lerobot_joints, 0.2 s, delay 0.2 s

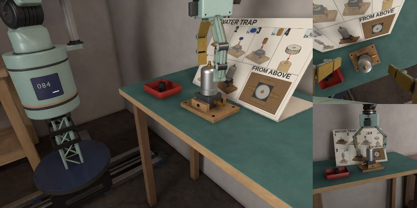R joints -30 49 85 0 46 149, 800 443 132, 0 0 -100, 87 -49 0, 176. Torso joints 162. Camera 1244 -16 330, -78 45 -43, 53 84 -9
{"j1.pos": -29.9, "j2.pos": 48.8, "j3.pos": 85.2, "j4.pos": 0.0, "j5.pos": 46.0, "j6.pos": 149.4, "grip.pos": 100, "t1.pos": 162.0}

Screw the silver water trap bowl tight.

{"j1.pos": -29.9, "j2.pos": 45.4, "j3.pos": 84.4, "j4.pos": 0.0, "j5.pos": 50.2, "j6.pos": 149.4, "grip.pos": 100, "t1.pos": 162.1}
